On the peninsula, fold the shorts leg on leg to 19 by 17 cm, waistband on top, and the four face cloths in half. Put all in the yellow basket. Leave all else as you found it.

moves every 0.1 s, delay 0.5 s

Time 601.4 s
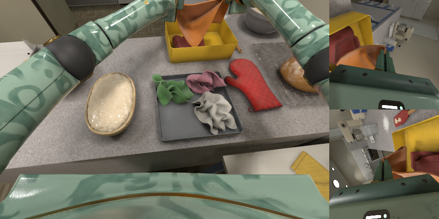C560 R568564423498549587501587451003e592551308 L514564416526539588511408537003e454550312 E500560

R491486474493499500500 L492487475492498502500
R488490470493499500500 L489490472491497502500
R486491466492499500500 L487491469491497502500
R484492463492499500500e507491497 L484492466491497502500
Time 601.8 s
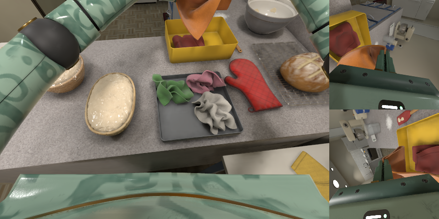C560 R566548415498552585502585448003e597545307 L513548408525545586513411543003e448543314 E500560

R482493461492499500500e507488497 L483493464491497502500
R481494459491499500500 L481494462490497502500
R479494457491499500500 L480494461490497502500
R478495457491499500500 L478495461490497502500
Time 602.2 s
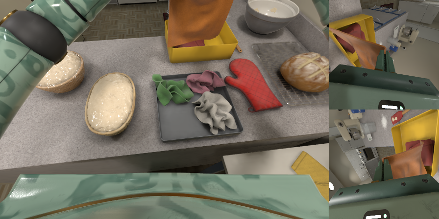C560 R562542404498559581502581441002e600542306 L509542397522554581513416553003e443540314 E500560

R478496457491499499500 L478496461490497502500
R477496456491499499500 L478496460490497502500
R477496456491499500500 L478496461490497502500
R479496458491499500500 L478496462490497503500
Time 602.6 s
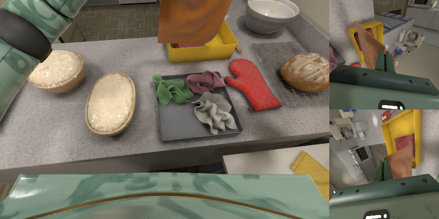C560 R555540387497567574503574433002e604539304 L502540382518564575513423563003e435539314 E500560

R480497459491499500500 L479497463490497503500
R480497461491499500500 L481497465490497502500
R481497464491499500500 L482497467490497502500
R484497468491499499500 L483497470490497502500
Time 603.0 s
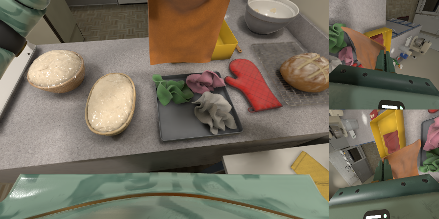C560 R546538369497575566505567425002e605533304 L493538366513573567512431572003e426535313 E500560

R487497472492500499500 L486497475491497502500
R492498483494500500500 L492498485494498501500
L498499494
R500500499
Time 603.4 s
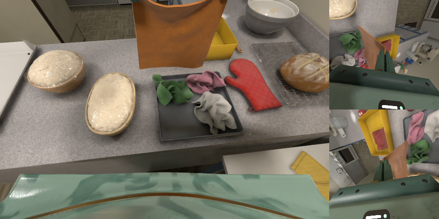C560 R538537353496582558506558419002e604523304 L485537351509581558510441580003e417525309 E500560

R500500500
L500499499499500500500
hold
R499499499
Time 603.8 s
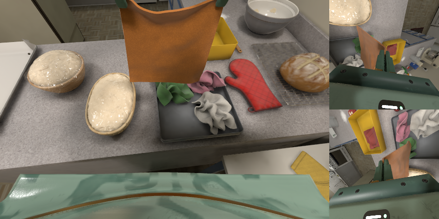C560 R534536344497586550506550414002e602515303 L480536343505586551509449586003e411517306 E500560

R499499499
hold
hold
B500502500
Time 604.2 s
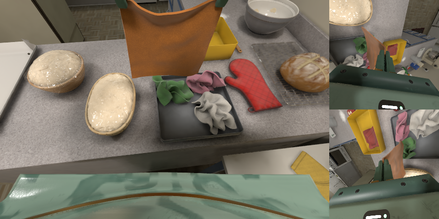C560 R534536344496587550506550414002e602515303 L480536343505587550509450586003e411516306 E500560

B499506501
B498512502
B498519504
B497526505
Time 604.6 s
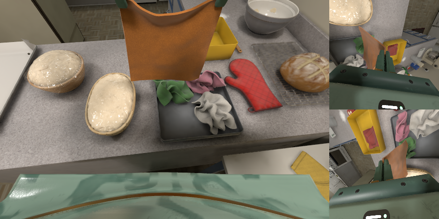C560 R534536344496587550506550414002e602515303 L480536343505587550509450586003e411516305 E500560

B496532505
B495537506
B494542507
B493546508
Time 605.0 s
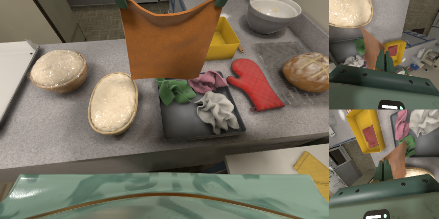C560 R533536344496587550506550414002e602515303 L480536342505587550509450586003e412516306 E500560

B493550509
B493553510
B492556510
B492557510
